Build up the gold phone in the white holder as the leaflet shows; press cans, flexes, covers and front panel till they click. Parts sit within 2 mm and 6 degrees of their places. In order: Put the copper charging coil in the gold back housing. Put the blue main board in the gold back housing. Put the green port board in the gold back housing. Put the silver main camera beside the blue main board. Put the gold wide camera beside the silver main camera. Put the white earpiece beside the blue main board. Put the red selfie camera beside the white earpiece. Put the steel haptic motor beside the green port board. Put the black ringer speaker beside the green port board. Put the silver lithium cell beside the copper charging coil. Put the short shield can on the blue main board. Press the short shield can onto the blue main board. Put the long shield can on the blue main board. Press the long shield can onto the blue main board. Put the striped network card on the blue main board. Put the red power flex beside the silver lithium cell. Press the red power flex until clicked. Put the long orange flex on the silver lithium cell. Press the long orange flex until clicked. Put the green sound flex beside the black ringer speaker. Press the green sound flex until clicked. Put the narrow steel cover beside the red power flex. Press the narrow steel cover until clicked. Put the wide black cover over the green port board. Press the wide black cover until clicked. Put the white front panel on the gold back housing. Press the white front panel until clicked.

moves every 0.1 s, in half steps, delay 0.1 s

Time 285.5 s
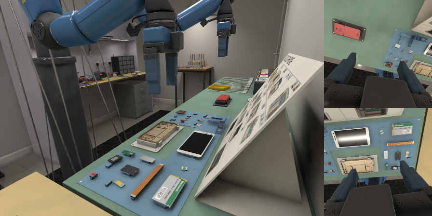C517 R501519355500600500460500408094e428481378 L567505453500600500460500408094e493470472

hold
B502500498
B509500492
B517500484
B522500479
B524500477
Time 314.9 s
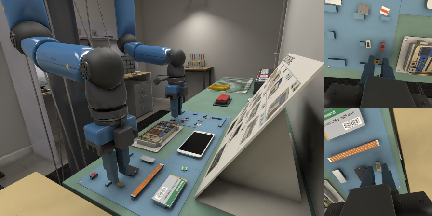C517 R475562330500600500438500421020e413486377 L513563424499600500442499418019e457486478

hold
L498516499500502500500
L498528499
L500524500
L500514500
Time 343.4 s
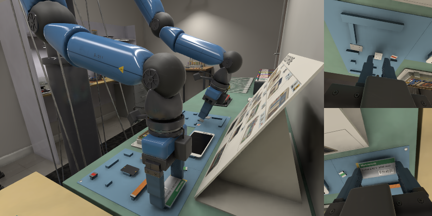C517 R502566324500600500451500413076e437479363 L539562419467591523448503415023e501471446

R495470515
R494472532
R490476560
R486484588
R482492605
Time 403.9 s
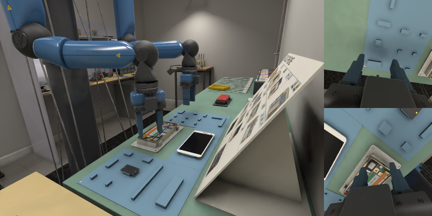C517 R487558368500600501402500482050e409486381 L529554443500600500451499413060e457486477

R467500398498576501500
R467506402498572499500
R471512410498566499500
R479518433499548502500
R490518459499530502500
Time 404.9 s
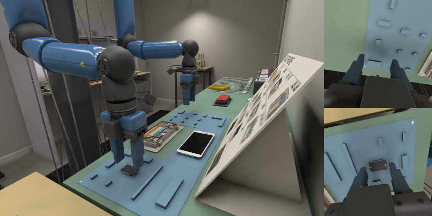C517 R478562341500600500413500549050e410486380 L528554443500600500451500413060e457486477

R500514500
R502526501
R502524501
R500514500
hold
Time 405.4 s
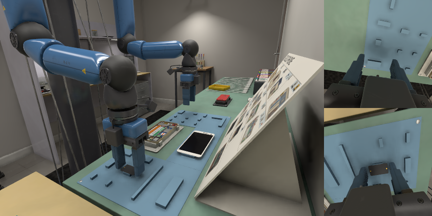C517 R478567341500600500413500549050e411486379 L529554443500600500451500413060e457486477

hold
R499500502500500500488
hold
hold
hold
hold
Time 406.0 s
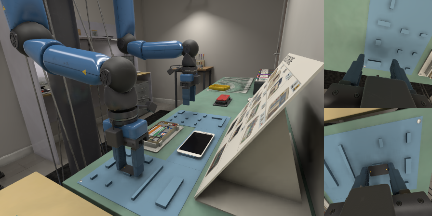C517 R478567341500600500413500549041e411486379 L528554443500600500451500413060e457486477

hold
hold
R498500499500500500496
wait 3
R500486500
R501474502
R505470518
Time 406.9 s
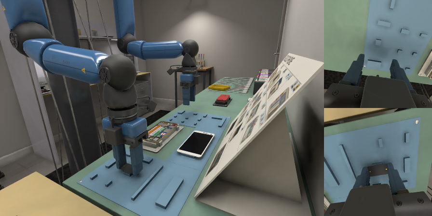C517 R478564341500600500413500549041e411486379 L528554443500600500451500413060e457486477

R507472540
R514474577
R520478611
R521486624
R522496620
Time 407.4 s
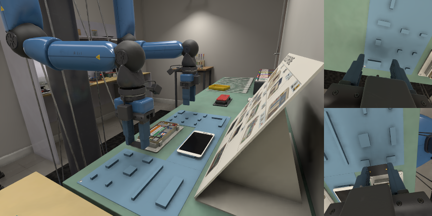C517 R483558364500600499413501549041e406486381 L528554443500600500451500413060e457486477

R516506591
R510512555
R505508525
hold
hold
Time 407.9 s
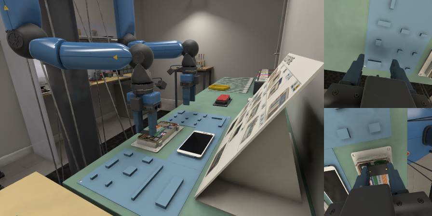C517 R485559378500600500413500549041e407486381 L529554443500600500451500413060e457486477

R499510502
R499518502
R500514500
R502506501500500500510
R500502500500500500505
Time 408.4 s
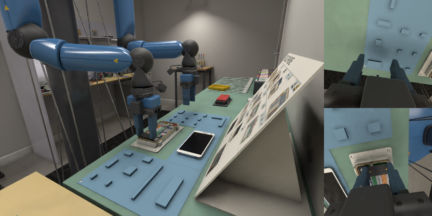C517 R485562378500600500413500549041e407486381 L528554443500600500451500413060e457486477

hold
hold
hold
hold
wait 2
R500494500
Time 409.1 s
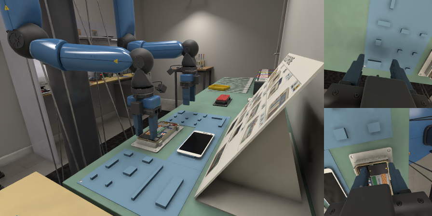C517 R485562378500600500413500549046e407486381 L528554443500600500451500413060e457486477

R500488500500500500460
R500492500500500500460
R500500500500500500460
R500504500
R500504500
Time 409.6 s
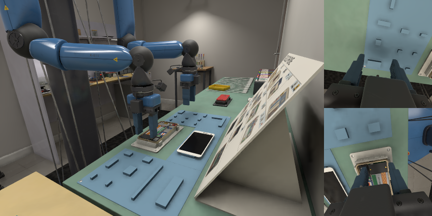C517 R485561378500600500413500549028e407486381 L528554443500600500451500413060e457486477

R500502500500500500465
R500502500
R500504500
hold
R500502500
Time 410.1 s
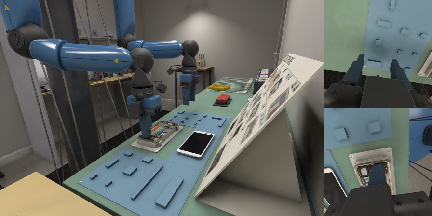C517 R485562378500600500413500549000e407486381 L528554443500600500451500413060e457486477

R500504500
R500508500
R500512500
R500518500
R498522499
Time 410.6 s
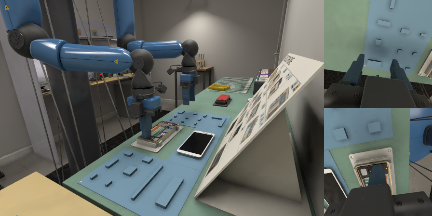C517 R485563378500600500413500549000e408486381 L528554443500600500451500413060e457486477

hold
R498520499
hold
hold
R498504499
R500488500499500502540
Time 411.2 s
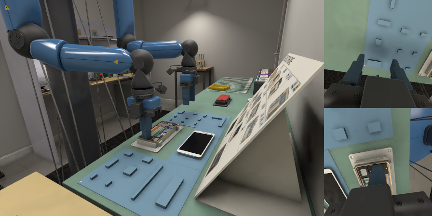C517 R485563378500600500413500549000e408486381 L528554443500600500451500413060e457486477

R515474500500500500540
R535468502500500500540
R563480507500500500540
R591494509500500500540
R613500507500502500540
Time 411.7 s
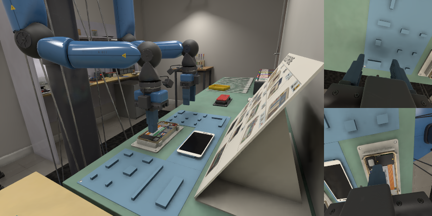C517 R496558379500600500413500549000e420485381 L528554443500600500451500413060e457486477

R619500507500502500540
R615502508500500500540
R602506508500500500540
R574512506501500498534
R543516503
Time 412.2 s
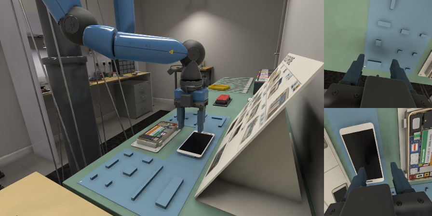C517 R526559380499600500413499549070e452475381 L529555443500600500451500413060e457486477

R518512501
hold
hold
hold
R500516500
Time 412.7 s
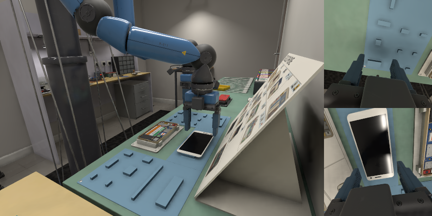C517 R530561381500600500413500549082e456473381 L528554443500600500451500413060e457486477

R500528500
R500524500
R498514499
hold
R500500500
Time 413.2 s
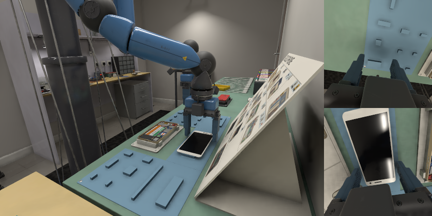C517 R530566381500600500413500549082e459471381 L529554443500600500451500413060e457486477

R500500500500498500488
hold
R500500500500500500500
hold
hold
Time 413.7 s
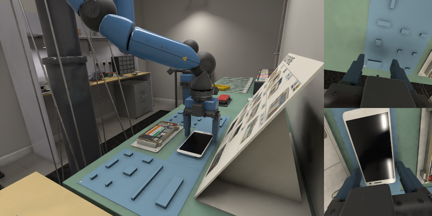C517 R530566381500600500413500549073e459470381 L529554443500600500451500413060e457486477

hold
hold
R500500500500500500496
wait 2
R500486500
R498474501
R486470506
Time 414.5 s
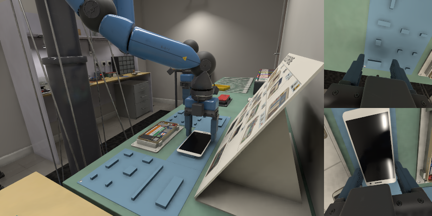C517 R530564381500600500413500549073e457472381 L529555443500600500451500413060e457486477

R466472515
R435474526
R409480537
R397490544
R399498542
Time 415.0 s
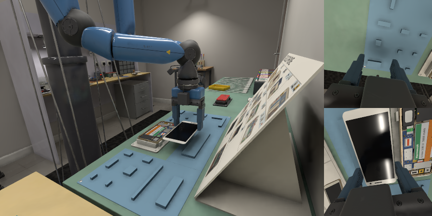C517 R514558387501600500413501549073e433482383 L529555443499600500451499413060e457486477

R424504531
R454508519
R481508509
R495504503
hold
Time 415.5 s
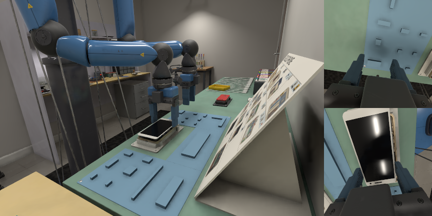C517 R500559394500600500413500549073e422485383 L528554443500600500451500413060e457486477

hold
R499502510
R499504518
R499508518
R498510514
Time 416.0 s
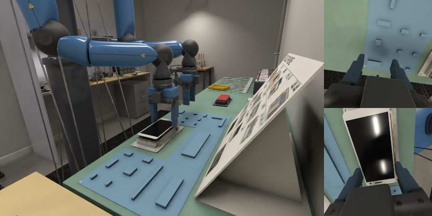C517 R500560397500600500413500549073e423485383 L528554443500600500451500413060e457486477

R500510508
R501508502
R500506500
R500504500500500500510
R500502500500500500505
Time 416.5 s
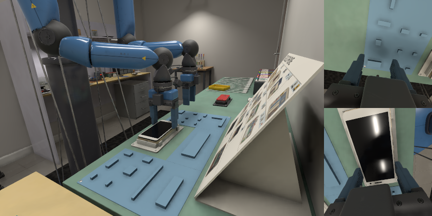C517 R500562398500600500413500549073e423485384 L528554443500600500451500413060e457486477

hold
hold
hold
hold
hold
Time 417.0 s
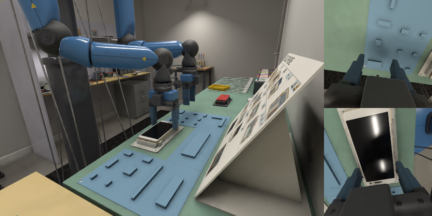C517 R500562398500600500413500549078e424485384 L528554443500600500451500413060e457486477

hold
R500490500
R499484498500500500460
R490490484500500500460
R482498471500500500460
R480498464
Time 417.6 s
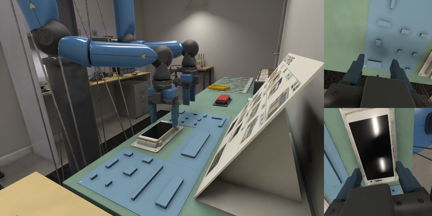C517 R498560394500600500413500549071e420485383 L529555443500600500451499413060e457486477

R481500467500500500460
R487502479500500500474
R498504493
R500506500
hold
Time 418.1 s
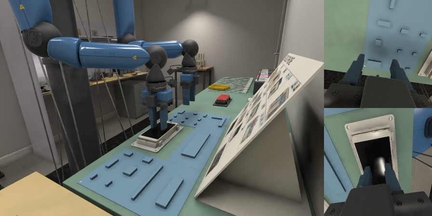C517 R495561390500600500413500549030e417485382 L528554443500600500451500413060e457486477

R500504500
R500506500
R500510500
R500514500
R498520499
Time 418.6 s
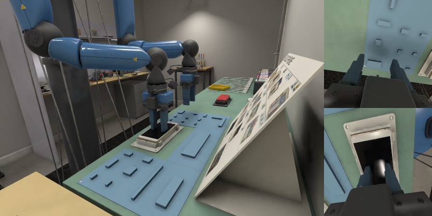C517 R495562390500600500413500549030e418485382 L528554443500600500451500413060e457486477

R498526499
R498526499
hold
hold
R498508499
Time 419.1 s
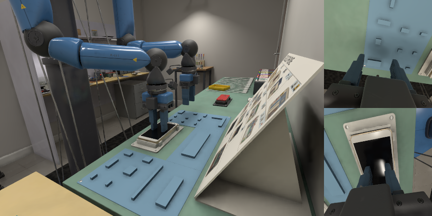C517 R495562390500600500413500549030e418485382 L528554443500600500451500413060e457486477

R499492498500500500530
R495478490500492500500
R487470479500478500500
R474480461500458500500
R467490444500440500500
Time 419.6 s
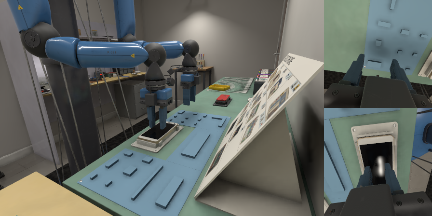C517 R493558385500600500405500533045e414486381 L529554443499600500451499413060e457486477

R462490432500430500500
R462482426500426500500
R460478425498424499500
R460476425498422501500
R460476427498422501500
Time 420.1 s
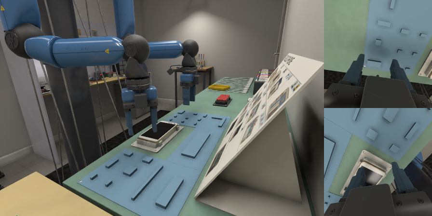C517 R481552363500600500410500457060e404486382 L529554443500600500451499413060e457486477

R460476427498424499500
R461476429499428502500
R466478435499434502500
R475486453498450501500
R486492471498470501500
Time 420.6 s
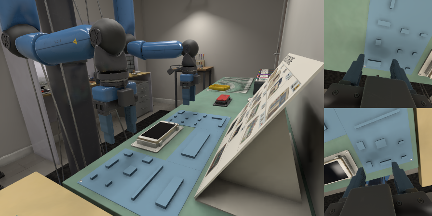C517 R472547348500600500446500416060e401486385 L528554443500600500451500413060e457486477

R493496488499486502500
R497498495500496500500
hold
hold
hold
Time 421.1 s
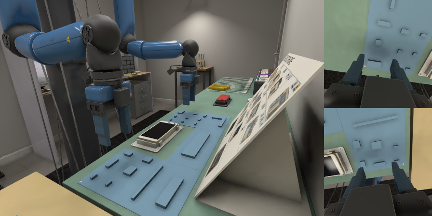C517 R471547346500600500451500413060e401486385 L528554443500600500451500413060e457486477

hold
hold
hold
hold
hold
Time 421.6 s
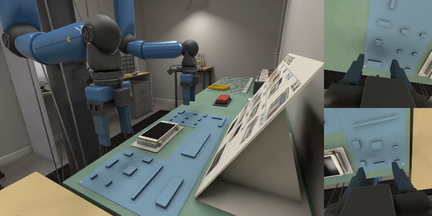C517 R471547346500600500451500413060e401486385 L528554443500600500451500413060e457486477

hold
hold
hold
hold
hold
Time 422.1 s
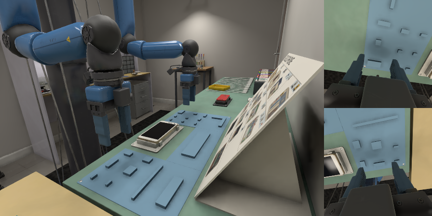C517 R471547346500600500451500413060e401486385 L528554443500600500451500413060e457486477

done
